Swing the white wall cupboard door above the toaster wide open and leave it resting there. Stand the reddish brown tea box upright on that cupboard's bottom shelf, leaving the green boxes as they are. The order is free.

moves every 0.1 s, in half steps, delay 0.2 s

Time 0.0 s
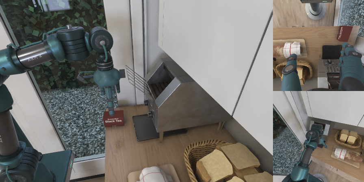C533 R469590373500600500483500599126t500424645i535574647m512574647r488574647l465574647

hold
R502508486503504493500
R505520462506512484500
R514530448509520471500
R530534449515528462500
R555528453522534455500
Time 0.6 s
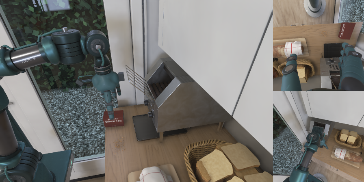C533 R469593369507600502488499599126t500424645i535574647m512574647r488574647l465574647

R579518453528538450500
R599508456530538449500
R611502460532538448500
R619496467534538448500
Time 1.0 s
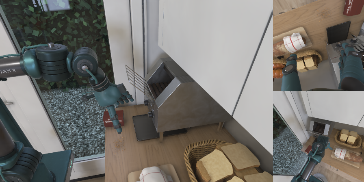C533 R482598359538592512509484598126t500424645i535574647m512574647r488574647l465574647

R625494469540538449500
R628492472542536448500
R630494476543534450500
R629496477543530450500
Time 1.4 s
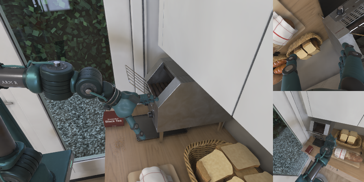C533 R507597353570569517524455586126t500424645i535574647m512574647r488574647l465574647

R628498480544528449500
R624498480546526447500
R621500480546524447500
R614502477546520445500
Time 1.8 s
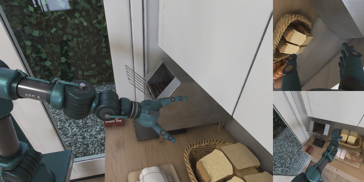C533 R532595348592536516519425563126t500424645i535574647m512574647r488574647l465574647

R605500479545516443500
R597496477544512441500
R587492477541508441500
R573486475536504444500
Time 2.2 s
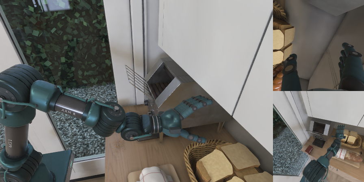C533 R555594343600497509494407535126t500424645i535574647m512574647r488574647l465574647

R560480477533502447500
R545472477527498451500
R532470482519496457500
R523470481516496464500
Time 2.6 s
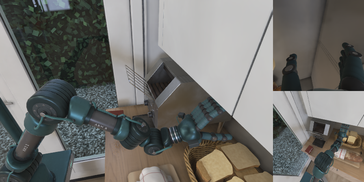C533 R568590338592460501460409512126t500424645i535574647m512574647r488574647l465574647

R515474487512496472500
R509482491508498480500
hold
hold
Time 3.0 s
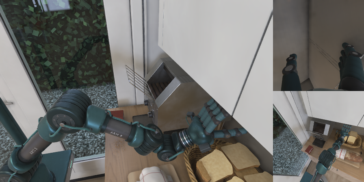C533 R572583334580440498440420502126t500424645i535574647m512574647r488574647l465574647

hold
hold
R500496500
R500492500
R500488500
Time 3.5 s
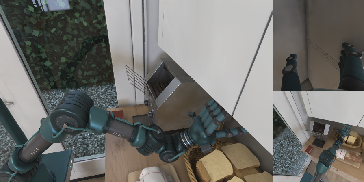C533 R572583334579438498438421502126t500424645i535574647m512574647r488574647l465574647

R500488500
R500488500
R500488500
R500488500
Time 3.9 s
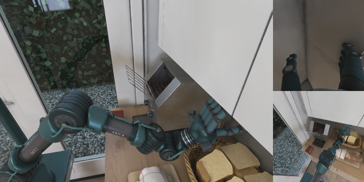C533 R572581334579438498438421502126t500424645i535574647m512574647r488574647l465574647

R500488500
R500500500
hold
hold
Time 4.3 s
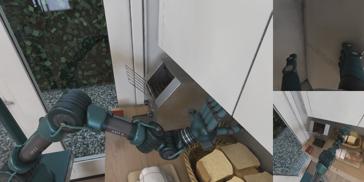C533 R572579334578438498438422502126t500424645i535573647m512573647r488573647l465573647

hold
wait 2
R494494499
R486486498
R479484495
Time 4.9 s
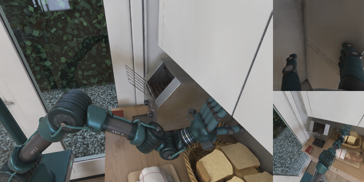C533 R572579334579438498438421502126t500424645i535574647m512574647r488574647l465574647

R478484494r500503499l500503499
R475486493i500505498m500505498r500505498l500505498
R471486494i500506498m500506498r500507498l500507498
R467486494500502500500i500508497m500508497r500508497l500508497
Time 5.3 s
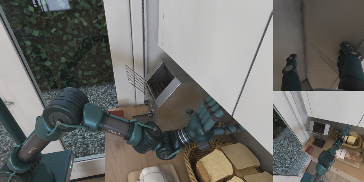C533 R569579333579439498439421502126t500424645i535569648m512569648r488569648l465569648

R465486493r500509497l500509497
R473486497i500509497m500509497r500509496l500510496
Ri500509496m500510496r500510495l500513494
R494484499i500509496r500511495l500514494
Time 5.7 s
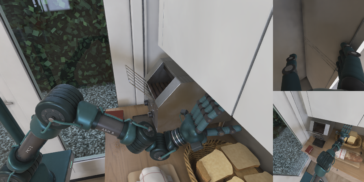C533 R563579332580439497439420503126t500424644i535570648m512570648r488569649l465567649

Ri500510496m500510496l500514494
Ri500510496m500510496r500511496l500515494
R486480498m500505498l500515494
R473478497m500503498r500509496l500514494
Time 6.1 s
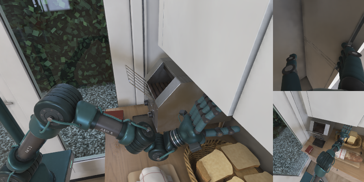C533 R563579332579439497439421502126t500424644i535572647m512575647r488573647l465570648

R470476497i500509496m500501499l500513494
R483484497i500499500m500498500
Ri500494502m500496501r500498501l500502498
R500502500m500496502r500494503l500493503
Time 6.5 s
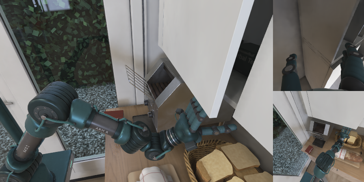C533 R558576331579438497438421502126t500424644i535581644m512578645r488581644l465582643

Ri500496502r500493503l500491504
Rm500499501l500493504
Rr500497501
hold
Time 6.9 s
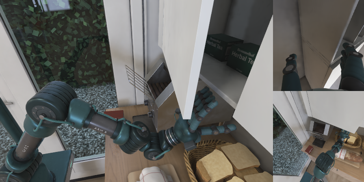C533 R558576331579439497439421502126t500424644i535575646m512575646r488576646l465577645

hold
R493496500500502500500l500499500
R482490498
R468484496502502499500
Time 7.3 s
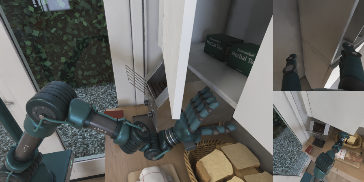C533 R558576331579439497439421503126t500424644i535574647m512574647r488574646l465575647

R460482492
R451480511498500504500
R448484530493498510500
R442488549489494515500
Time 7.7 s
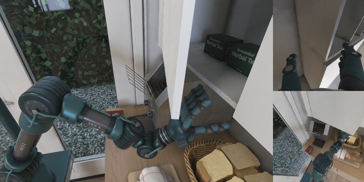C533 R551573331579439496439421503126t500424644i535574647m512574647r488574646l465574647

R439492559487490517500
R433492565486486518500
R432490566482484516500
R432490566479482515500
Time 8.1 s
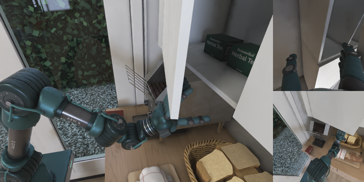C533 R540572340585447503447415506126t500424644i535572648m512573647r488574647l465574647

R432494563477478512500i500502499
R434494559477476509500
R435494557476476505500
R438490557476476500500
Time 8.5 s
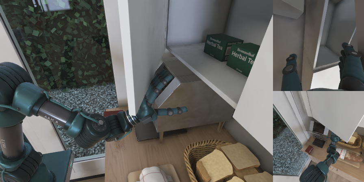C533 R526571354588457521454412512126t500424644i535574647m512574647r488574647l465574647

R441490552474476499500
R443486551475474496500
R443482548475472493500
R441474548477472492500
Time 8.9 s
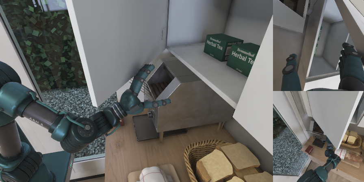C533 R513569365583463541452414520126t500424644i535574647m512574647r488574647l465574647

R441462548477472492500
R441452545480474492500
R443446541481474494500
R443442541485474496500
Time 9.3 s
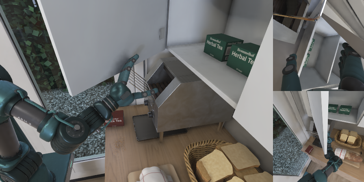C533 R501563375572467561444421524126t500424644i535574647m512574647r488574647l465574647

R441438542488474501500
R438440544490476507500
R436448548494478512500
R435460554496478518500
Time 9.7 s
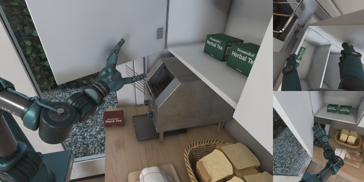C533 R489551384559473576439424521126t500424644i535573647m512574647r488574647l465574647

R436476558497478524500
R438492561499478530500
R442510566500478534500
R446526568500478537500
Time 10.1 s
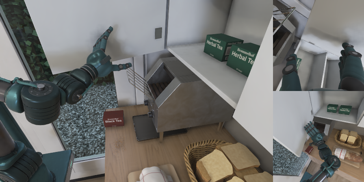C533 R476545395550483585447416514126t500424644i535574647m512574647r488574647l465574647

R453542568496478540500
R462554567498480541500
R467564563496482542500
R472570557496486542500i500499500
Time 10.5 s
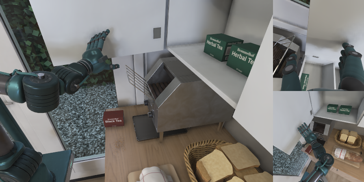C533 R466551409540495592469405509126t500424644i535575646m512574647r488574647l465574647

R475570550495488541500
R478568541496492540500
R480568534495494538500
R485556523498496531500
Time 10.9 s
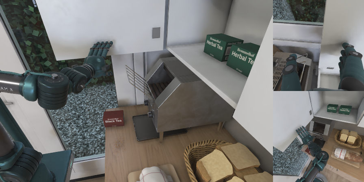C533 R460565420531508595497400509126t500424644i535574646m512574647r488574647l465574647

R494532512
R498508501499498506500
hold
hold
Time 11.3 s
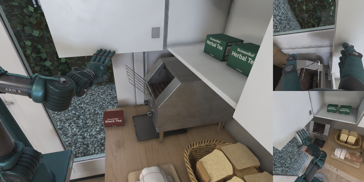C533 R457574424527514595514402510126t500424644i535574646m512574647r488574647l465574647

hold
R494520485500500510500
R488546467500502524500
R485574454499502540500
R485590454499500550500
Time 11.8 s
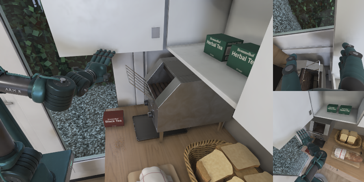C533 R457575423526515596516402511126t500424644i535574646m512574647r488574647l465574647

R492606461499500560500
R502614472497500568500
R509618481497500571500
R512618486497502571500
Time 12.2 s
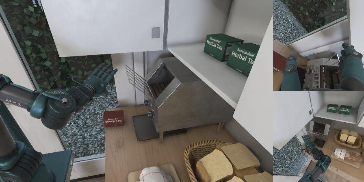C533 R454592414521522595548413510126t500424644i535574646m512574647r488574647l465574647

R513614491496502567500
R513610493495502565500
R511602495497502561500
R508592494497502554500
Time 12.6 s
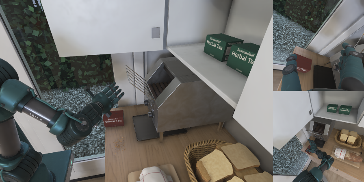C533 R456616411509531595583445510126t500424644i535574646m512574647r488574647l465574647

R508580494497502547500
R507568495496502540500
R503554498496502532500
R502542499497502524500
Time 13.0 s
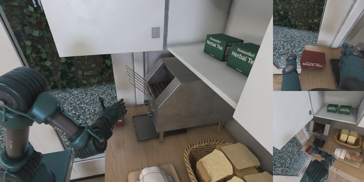C533 R457635410497533594598482510126t500424644i535574646m512574647r488574647l465574647

R502522499498502514500
hold
R500500500500500500500
hold
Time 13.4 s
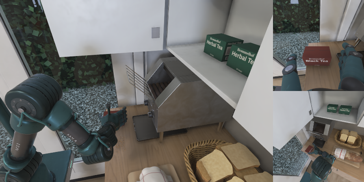C533 R458644410492534594600500508126t500424644i535574646m512574647r488574647l465574647

hold
Rt500498499i500502499m500502499r500502499l500502499
Rt500491495i500509496m500509496r500509496l500509496
Rt500482487i500519489m500518489r500519489l500519489
Rt500477483i500521488m500519489r500520488l500523486
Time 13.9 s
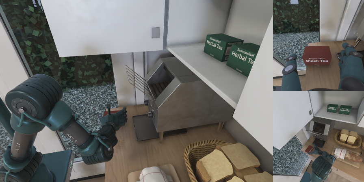C533 R458644410492534594600500508126t500424644i535574646m512574647r488574647l465574647

Rt500478483i500519487m500520486r500519488l500520486
Ri500513490m500514489r500514490l500513490
Rt500490491
Rr500504496
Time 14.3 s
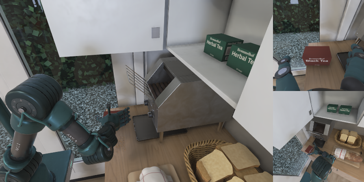C533 R458644410492534594600500508126t500407633i535595635m512593636r488594635l465596634

hold
R499514508t500504504i500496503m500496502r500497502l500496502
R496536525500502500500i500494503m500494503r500494503l500495503
R494556539500504500500i500494503m500494503r500495503l500495503
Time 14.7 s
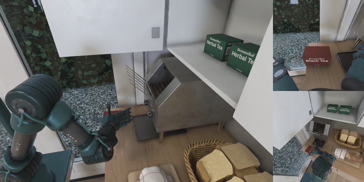C533 R458644410492534594600500508126t500398625i535601630m512600630r488602629l465602629

R493564545t500506505i500495503m500496502r500495502l500494503
R496560542t500502501i500500501m500499500r500499500l500499500
R497552534t500504503i500499501m500498501r500498501l500498501
R499538526500502500500t500502502r500499501l500498501
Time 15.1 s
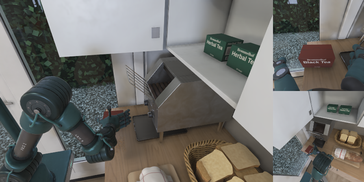C533 R457653416494534594600500507126t500402629i535594634m512592634r488596632l465596633

R498526518t500504503i500496502m500496503r500495503l500495503
R498516511t500507506i500493504m500492506r500492506l500492506
R499508506t500510508i500491507m500490508r500489508l500490508
Rt500512508i500489507m500490507r500488508l500489508
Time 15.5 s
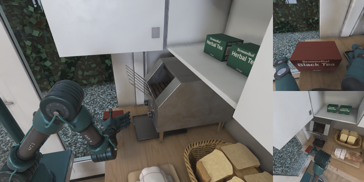C533 R457662422494534594600500506126t500405631i535592635m512590635r488593634l465592634

Rt500513509i500488508m500489507r500488508l500488508
Rt500502501i500488507m500489505r500488506l500487506
Ri500488504m500488503r500488503l500487503
Ri500488503m500501500r500493502l500493502
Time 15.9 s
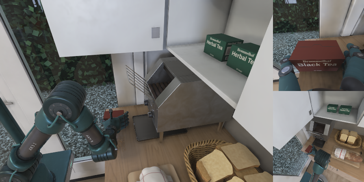C533 R456663423495534594600500506126t500414639i535582642m512580644r488581643l465581643

Ri500496500r500496500l500496500
Ri500497500r500496500l500497500
Rt500502501i500501500m500495501r500499500l500499500
Rt500507504i500498501m500491503r500498501l500499501
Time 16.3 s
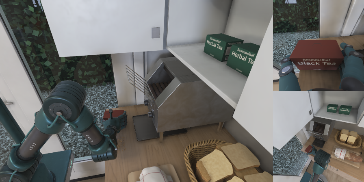C533 R456663423495534594600500506126t500414638i535568647m512576645r488570647l465570647

Rt500506504i500498500m500495502r500499500l500499500
Rt500508505m500496500r500498500
Rt500511505i500501500m500499500r500501500l500501500
Rt500513505i500501500m500497501r500499500l500501500
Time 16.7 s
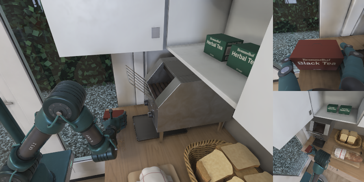C533 R456663423495534594600500506126t500416640i535568647m512572647r488568647l465568647

Rt500514506i500499501m500496502r500496501l500497501
R500488497i500497501m500494503r500494502l500497501
R501470494m500492503r500493502
R501444487m500492503
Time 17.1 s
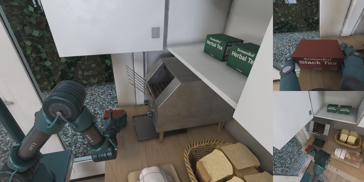C533 R456663423495534594600500506126t500423643i535568647m512573646r488568646l465568647

R501420484
R501426484
R501458492
Rt500508503
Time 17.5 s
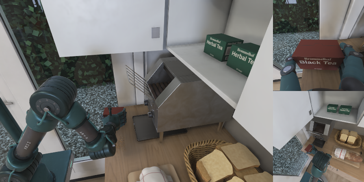C533 R457653421495534594600500506126t500423644i535567647m512572647r488567647l465568647

hold
hold
R510486480500508500500
R523468456500518500500
R535450433500528500500
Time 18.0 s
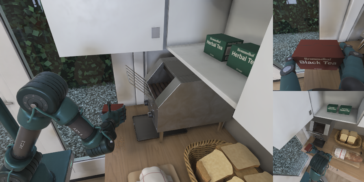C533 R457648420495534594600500506126t500423643i535567647m512572647r488567647l465567647

R542442421501534502500
R547432407501540502500
R548430402500542500500
R547426400500544500500
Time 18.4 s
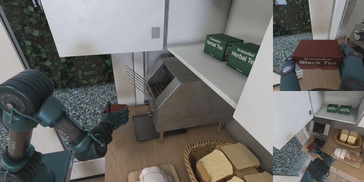C533 R463639408511534594599500489126t500423643i535567647m512571647r488567647l465567647

R547426400500544500500m500492502r500493502
R545424401500544500500
R544422400500546500500
R542420404500546500500
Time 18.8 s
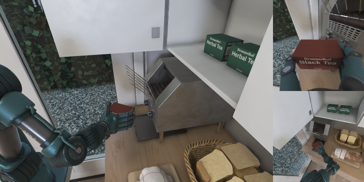C533 R473625388537534586592501460126t500423643i535567647m512571647r488567647l465567647

R543416405499546498500
R543410413497544500500
R543402423497544500500
R546392440498542501500
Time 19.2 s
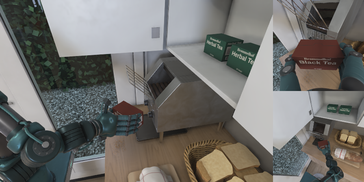C533 R482609368562534571575501434126t500423643i535567647m512569647r488567647l465567647

R549382462500538500500
R551376486500534497500
R552374504500530497500
R554374520500526497500
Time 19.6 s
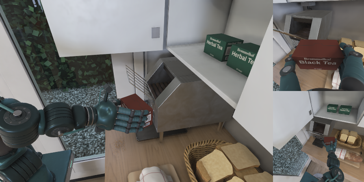C533 R492588354579535550554501416126t500423643i535567647m512569647r488567647l465567647

R557376531500524497500
R561382540500522497500
R565386547502520499500
R578398550502518499500
